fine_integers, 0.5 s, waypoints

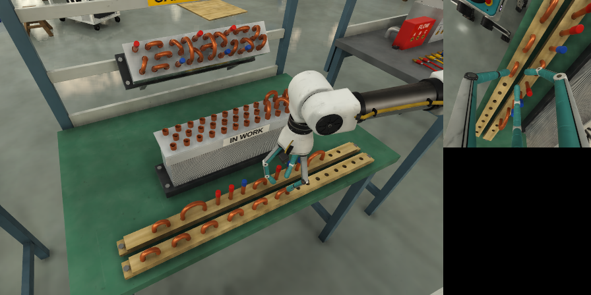R 391 -240 48, 0 0 -100, 100 -1 0, 39, tips 0 -26 200, 22 13 200, -22 13 200. Base. Camera 85 134 620, 62 -34 -70, -46 -89 2
39088,-24017,4752,-22266,-22136,60,3898,0,-2590,19972,2248,1269,19990,-2250,1295,20000,0,0,0

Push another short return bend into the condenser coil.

39060,-23990,2236,-22277,-22120,-66,3914,0,-2605,19968,2260,1268,19985,-2262,1293,19994,5,1,0
